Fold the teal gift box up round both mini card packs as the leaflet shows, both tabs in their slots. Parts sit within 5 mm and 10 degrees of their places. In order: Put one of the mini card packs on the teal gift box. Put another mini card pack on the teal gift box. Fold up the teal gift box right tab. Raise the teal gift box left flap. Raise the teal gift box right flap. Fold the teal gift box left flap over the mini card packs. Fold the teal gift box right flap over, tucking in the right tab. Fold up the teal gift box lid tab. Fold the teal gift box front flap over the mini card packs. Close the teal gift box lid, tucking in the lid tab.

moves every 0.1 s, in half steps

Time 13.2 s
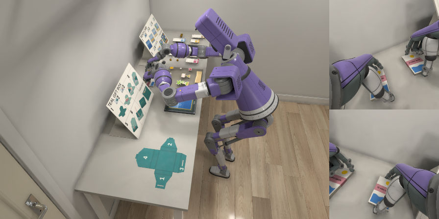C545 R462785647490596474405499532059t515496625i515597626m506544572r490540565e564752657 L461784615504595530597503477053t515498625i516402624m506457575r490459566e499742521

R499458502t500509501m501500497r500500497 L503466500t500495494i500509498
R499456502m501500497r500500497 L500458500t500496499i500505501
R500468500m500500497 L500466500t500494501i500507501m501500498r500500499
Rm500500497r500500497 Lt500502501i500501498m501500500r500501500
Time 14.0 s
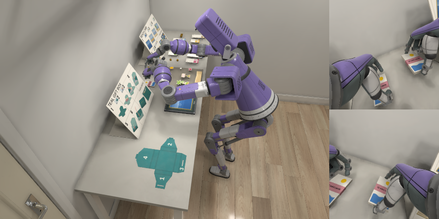C545 R462777647490596474405499532059t515496624i515596626m506544565r490541558e563749658 L462777615506595529597501477039t515491617i515416617m507457575r490460566e498739521

Lt500495492i500504493
Lt501495493i501504494
Rm500501499r500501499 Lt500495496i501504497
Lt501496497i501505498
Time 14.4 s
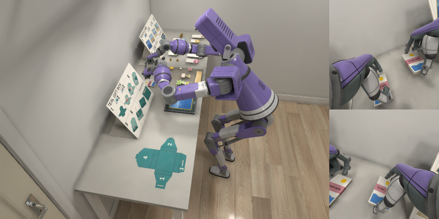C545 R462777647490596474405499532059t515496624i515596626m506544563r490541557e563749658 L461777615506595529597501477030t516485608i516422608m506457575r490460566e498739521

Lt501496498
Lt501495499i501505500
Li500505500
Lt500497500i500505500
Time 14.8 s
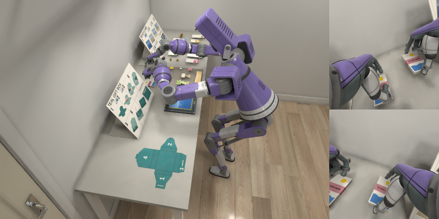C545 R462777647490596474405499532059t515496624i515596626m506545563r490542556e563749658 L462777615506595529597501477022t517479606i517428608m506457575r490460566e498739521

Lt500498500i500505500
Lt500498500i501505500
Lt500498500i500505500
Lt501497500i501505500
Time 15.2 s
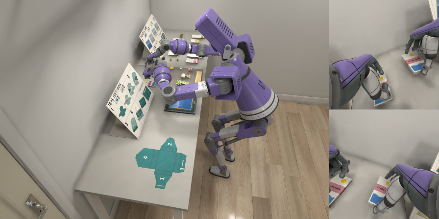C545 R462777647490596474405499532059t515496624i515596626m506545563r490542556e563749658 L462777615506595529597501477016t517477606i517433608m506457575r490460566e498739521

Lt501496500i501505500
Lt501496500i501505500
Lt500496500i500505500
Lt500496500i500505500
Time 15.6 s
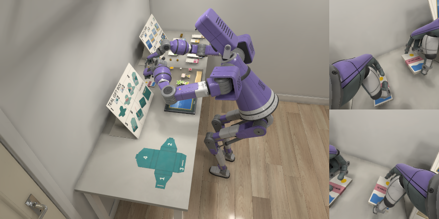C545 R462777647490596474405499532059t515496624i515596626m506545563r490542556e563749658 L462777615506595529597501477008t518472606i518440608m506457575r490460566e498739521

Lt500496500i500505500
Lt500496500i501505500
Lt500496500i501505500
Lt500496500i501505500
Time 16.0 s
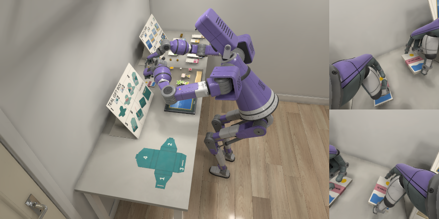C545 R462777647490596474405499532059t515496624i515596626m506545563r490542556e563749658 L462777615506595529597501477001t518467606i519446608m506457575r490460566e498739521

Lt500496500
Lt500501500i499492500
L498502496497500500500t500508501i498485500
L496502492494500501500t499513500i497481499e497488500
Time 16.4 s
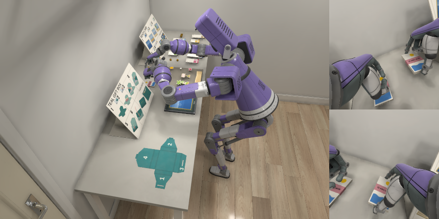C545 R462777647490596474405499532059t515496624i515596626m506545563r490542556e563749658 L461777615506596528597501477003t518467607i519441608m506457575r490460566e498739521

L494504488492502501500t499516501i498482499
L494504488490502503500t497514505i497483506
L494506488490502503500t497516512i498483515
L494504488490502503500t499516515i499483516
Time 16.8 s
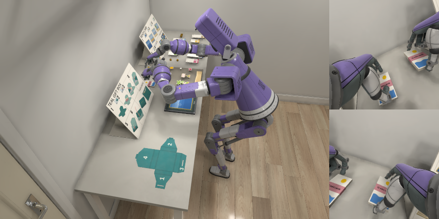C545 R462777647490596474405499532059t515496624i515596626m506545563r490542556e563748658 L460778613504597522597501476033t515485613i515418615m506457575r490460566e498737521

L494504488492502501500t501520512i500483510
L494504491492500501500t502519505i501488503
L496502492t501514500i500489499
L496502495494500501500t499508499
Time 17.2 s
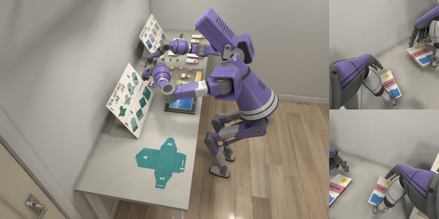C545 R462777647490596474405499532059t515496624i515596626m506545563r490542556e563748658 L459779610503599517597501476066t516508624i515398625m506457575r490460566e497736522

Li500496499
hold
hold
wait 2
L500516500502502501500
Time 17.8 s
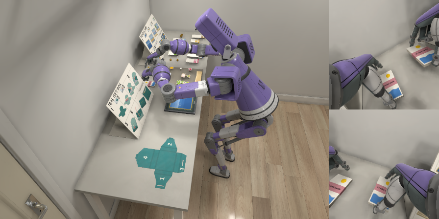C545 R462777647490596474405499532059t515496624i515596626m506545563r490542556e563748658 L458779610503599515597501476071t515512623i515394624m506457575r490460566e497736522

L500532500502504501500
L501536498
L501530498
L500516500
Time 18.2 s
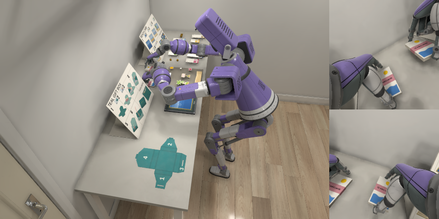C545 R462777647490596474405499532059t515496624i515596626m506545563r490542556e563748658 L459785610503599516597501474071t515512623i515394624m506457575r490460566e498740521

hold
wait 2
Lt500491501i500505501
L502498501
L502498501498500499500t500492501i500504501
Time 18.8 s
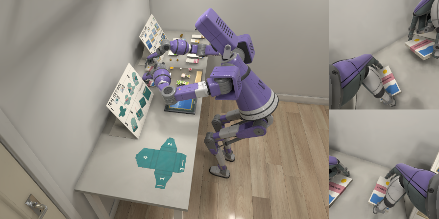C545 R462777647490596474405499532059t515496624i515596626m506545563r490542556e563748658 L459786610503599516597501474062t515505624i515399625m506457575r490460566e498740521

Lt500494500i500507500
Lt500494500
Lt500497501i500503501
Rt501509501i499491501r500501499 Lt500492501i500506502m500500498r500500498
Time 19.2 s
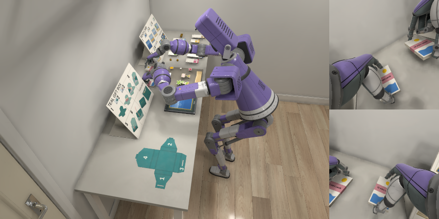C545 R462777647490596474405499532059t515496624i515596626m506545563r490542556e563748658 L459786610503599515597501474059t515502624i515401624m506457575r490460566e498740522

L500496500t500490502i500510503m500500497r500500497
L500480500t500490501m500500497
L500462500i500511502m500500497r500500497
L500458500m500500497r500500497e494474498
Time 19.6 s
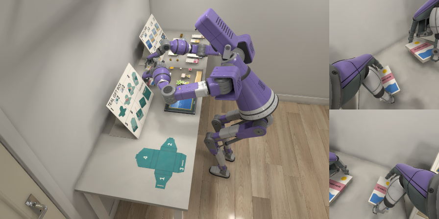C545 R462777647490596474405499532059t516496624i514596625m506545563r490543555e563748658 L459782610503599515597501474058t515502625i515401625m506456571r490460563e498738522

L500464500m500500497
L498478499i500509501m500500497r500500497
hold
L500500500m500500497r500499497
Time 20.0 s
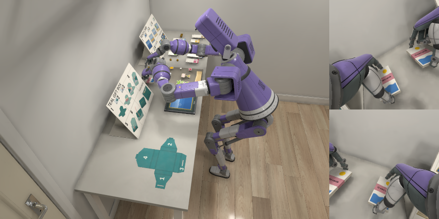C545 R462777647490596474405499532059t516496624i514596625m506545563r490543555e563749658 L459777610503599515597501474058t515502624i515402625m506456567r490460559e497735522

hold
Rt499509501i501492501 Lm500500497r500499498
hold
Le503512500
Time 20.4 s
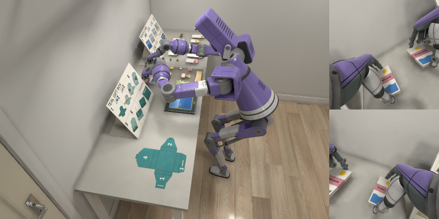C545 R462777647490596474405499532059t515496624i515596625m506545563r490543555e563749658 L459777610503599515597501474058t515502624i515402625m507456565r490458557e497735522

Lm500499498r500499499e508534506
Le513552509
Le517556514
Le519554515
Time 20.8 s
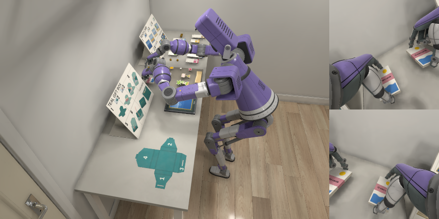C545 R462777647490596474405499532059t515496624i515597625m506545563r490543555e563749658 L459777610503599515597501474058t515502624i515402625m507455562r490457556e500744524

Le522552520
L500500500e526552523
Le524546524
hold
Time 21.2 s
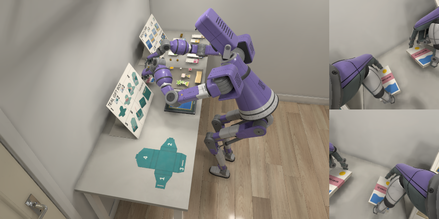C545 R462777647490596474405499532059t515496624i515597625m506545563r490543555e563748658 L459777610504599515597500474058t515502624i515402625m507455562r490457556e504755528

hold
hold
hold
R505478493500498497500 L502476497
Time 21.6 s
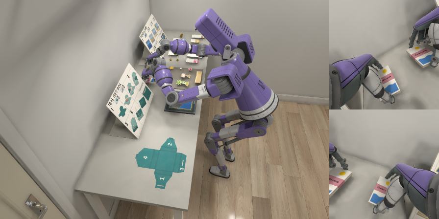C545 R462777647491596474405499532059t515496624i515597625m506545563r490543555e563749658 L459777610503599515597501474058t515502624i515402625m507455562r490457556e505756529

R510460482499496494500 L510454490502502501500
R527470455496492488500 L531450466502504504500
R544494426495490479500 L550458440502506504500
R553500410493492475500e496502495 L555468419500508503500
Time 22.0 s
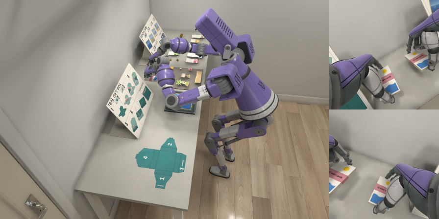C545 R469772635502596471404510527059t515496624i515597625m506545563r490543555e562747658 L466767601501599517596504471058t515502624i515402625m507455562r490457556e504755522

R550488408493498478500e491498491 L546474410499512502500
R542464412496512488500e485492490 L530484401497516498500
R535442415498524496500 L516490394497518493500
R530430419500530503500 L505496391497520490500
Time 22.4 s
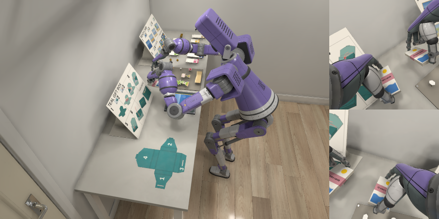C545 R478763617505595468409517537059t515496624i515597625m506545563r490543555e559746656 L472764580504599515592502460058t515502624i515402625m507455562r490457556e506756502

R531434421504532508500 L498498394496522492500
R545460419506526512500 L498502394497520493500
R560490415507518515500 L502504392498516496500
R564520423508508513500 L507510400500512500500
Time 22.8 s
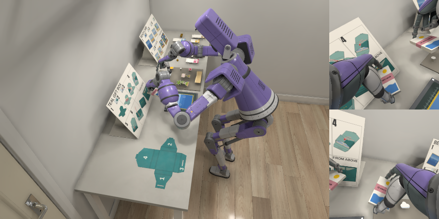C545 R486756602492596472415508552059t515496624i515597625m506545563r490543555e555746651 L472764559510599513586498449058t515502624i515402625m507455562r490457556e514752480

R560536435506500512500e506530487 L509516411503508502500
R549536451506498509500 L508514430503504502500
R532524471504498505500 L507508456500502503500
R517516483 L503506475
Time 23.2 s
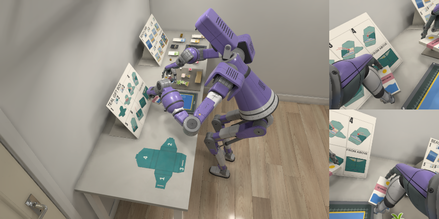C545 R497763591485596476415499552059t515496624i515597625m506545563r490543555e557752649 L474767544508599514584501445058t515502624i515402625m507455562r490457556e526745463

R509508491502498501500 L501504488
L499502494
hold
L500500500
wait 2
